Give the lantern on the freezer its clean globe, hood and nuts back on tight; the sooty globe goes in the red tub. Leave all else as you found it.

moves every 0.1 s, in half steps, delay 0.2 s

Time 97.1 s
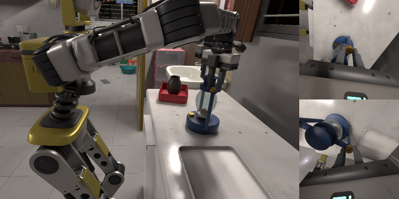C523 R558558402500600500541500409024e513504346 L563559441500600500600500496023e508504488

R500500500500622500500e491478505 L500500500500622500500
R500500500500622500500 L500500500500622500500
R500500500500622500500 L500500500500622500500
R500500500500622500500 L500500500500622500500
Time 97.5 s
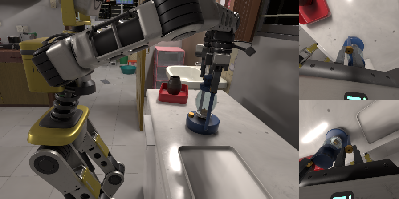C523 R558558402500600500454500411024e512500347 L563559441500600500559500419023e509507489

R500500500500622500500 L500500500500622500500
R500500500500622500500 L500500500500622500500
R499500499500622500500e489476512 L500500500500622500500
R499500499500618500500 L500500500500618500500
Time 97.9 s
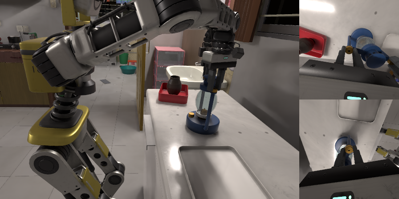C523 R558559402500600500405500469024e511498348 L563559441500600500485500401023e510509489

R499500499500598500500 L500500500500598500500
R499500499500566500510 L500500500500566500512
R499500499500514500500 L500500500500514500500e497492500
R500500500500462500500 L500500500500462500500
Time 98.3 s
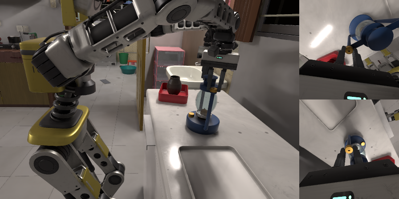C523 R558559402500600500410500544025e509493351 L563559441500600500420500439022e510512490

R500500500500418500500 L500500500500418500500
R500500500500392500500 L500500500500392500500
R500500500500380500500 L500500500500380500500
R500500500500378500500 L500500500500378500500
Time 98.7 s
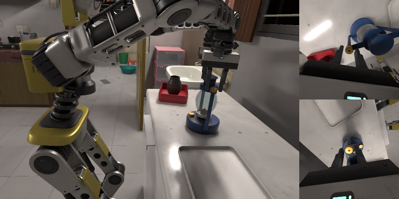C523 R558559402500600500400500500034e510495349 L563559441500600500456500410034e510510489

R500500500500378500500 L500500500500378500500
R500500500500378500500e506514495 L500500500500378500500
R500500500500378500500 L500500500500378500500
R501500501501378499500 L500500500500378500500
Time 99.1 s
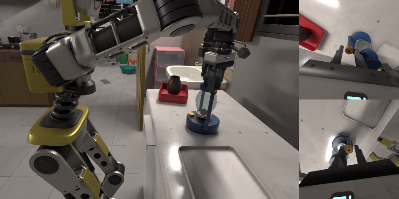C523 R558559402499600500429500429034e511499347 L563559441500600500532500405034e509508489

R500500500501378499500 L500500500500378500500
R500500500500378500500 L499500499500378500500
R500500500499378499500 L500500500500378500500e495482494
R500500500499382499500 L500500500499382501500
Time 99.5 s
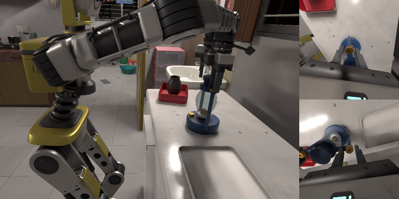C523 R558558402500600500522500402034e513504346 L563559441500600500597500477034e508506489

R500500500500402500500 L500498500500402500500
R500500500500434500466 L500498500500434500465
R501502499500488500500 L500500500500488500500
R500500500500538500500e496490501 L500500500500538500500
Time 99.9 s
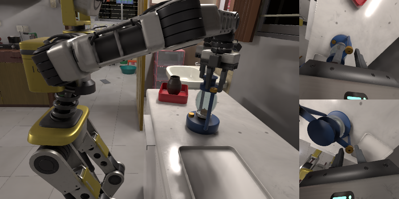C523 R558558402500600500577500437033e514506345 L563558441500600500591500541034e508503488

R500500500500582500500 L500500500500582500500
R500500500500608500500 L500500500500608500500
R500500500500620500500 L500500500500620500500
R500500500500622500500 L500500500500622500500
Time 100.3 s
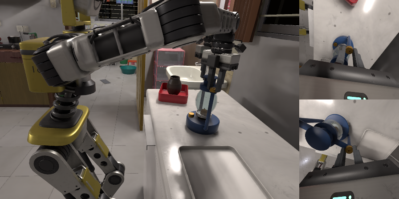C523 R558558402500600500541500409023e513504346 L563559441500600500600500496022e508505488

R500500500500622500500e493478507 L500500500500622500500
R500500500500622500500 L500500500500622500500
R500500500500622500500 L499500501500622500500
R500500500500622500500 L499500501500622500500
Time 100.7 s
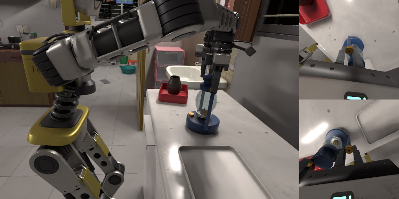C523 R558558402500600500465500407023e512501347 L563559441500600500568500427022e509507489

R500500500500622500500 L499500501500622500500
R500500500500622500500e488478511 L500500500500622500500
R500500500500622500500 L500500500500622500500e500504500
R500500500500618500500 L500500500500618500500
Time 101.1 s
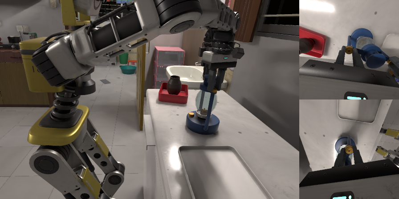C523 R558559402500600500402500480023e510496349 L563559441500600500475500403022e510510489

R500500500500598500500 L499500501500598500500
R500500500500566500511 L500500503500568500512
R500500500500514500500 L501500501500514500500
R500500500500462500500 L500500500500462500500
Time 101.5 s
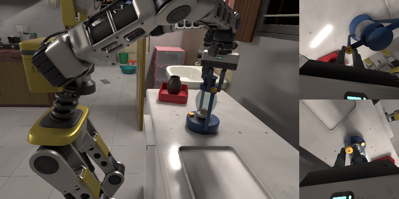C523 R558559402500600500412500548028e509493351 L563559441500600500418500443027e510511489

R500500500500418500500 L499500499500418500500
R500500500500390500500 L500500500500392500500
R500500500500380500500 L500500500500380500500
R500500500500378500500 L500500500500378500500
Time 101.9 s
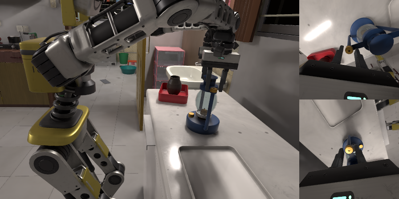C523 R558559402500600500400500499034e510496349 L563559441500600500456500410034e510510490

R500500500500378500500 L500500500500378500500
R500500500500378500500 L500500500500378500500
R500500500500378500500e505512493 L500500500500378500500e495482494
R500500500501378499500 L500500500500378500500
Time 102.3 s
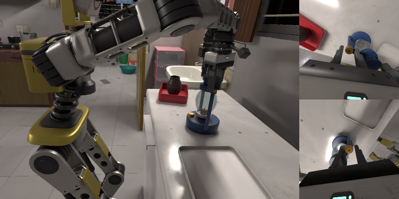C523 R558558402499600500429499429034e511499347 L563559441500600500532500405034e509509489

R500500500501378499500 L500500500500378500500
R500502500500378500500 L500500500500378500500
R500502500500378500500 L500500500500378500500
R500500500500382500500 L500500500500382500500
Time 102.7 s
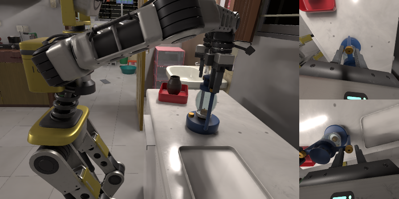C523 R558559402500600500511500401034e513503346 L563559441500600500594500466034e508506489

R500500500500404500500 L500500500500402500500
R500500500500434500466 L500500500499432501466
R500500500500486500500e497494500 L500500500499486501500
R500498500500538500500 L500500500500538500500
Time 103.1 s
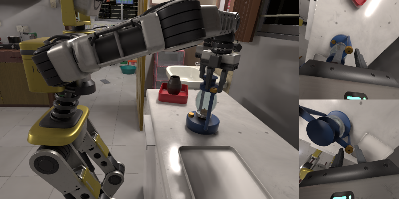C523 R558559402500600500580500440029e514507345 L563559441500600500589500545024e508503488

R500500500500582500500 L500500500500582500500
R500500500500608500500 L500500500500610500500
R500500500500620500500 L500500500500620500500
R500500500500622500500 L500500500500622500500
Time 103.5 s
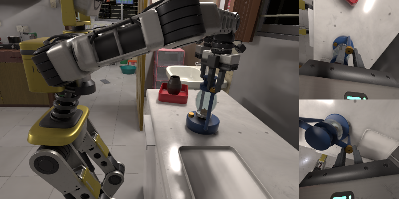C523 R558559402500600500551500414022e514505345 L563559441500600500600500507023e508504488

R500498500500622500500 L500500500500622500500
R501498499500622500500e492478509 L499500499500622500500
R501498499500622500500 L499500499500622500500e500506503
R500498500500624500500 L500500500500622500500
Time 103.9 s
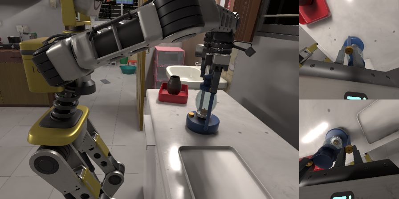C523 R558559402500600500465500406022e513502346 L563559441500600500568500427023e509507489

R500498500499624501500 L500500500500622500500
R500498500499622501500 L500500500500622500500
R500498500500622500500 L500500500500622500500
R499498499500618500500 L499500501500618500500
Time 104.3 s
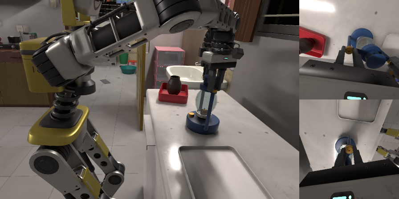C523 R558559402500600500405500470022e511498348 L563559441500600500485500401023e510509489

R499498499501596501500 L499500501500598500500
R499498499501570501500 L500500503500572500500
R499498499500538500500 L500500503500538500500
R499498499500514500500
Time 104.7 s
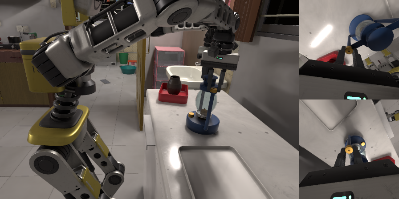C523 R558559402500600500413500549022e509493350 L563559441500600500417500444023e510512489

L500500503500502500500
hold
hold
R499498499501476501512 L500500503500474500511
